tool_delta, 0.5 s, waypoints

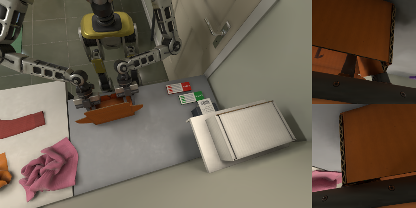R -242 733 188, 18 76 -63, 96 0 28, 10. L -59 718 248, 19 74 -64, 95 2 31, 25. Base. Camera 757, 10 93 34, 99 -11 0

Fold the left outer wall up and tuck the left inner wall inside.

R504500506500498500499 L503509511497500501481 B500500500
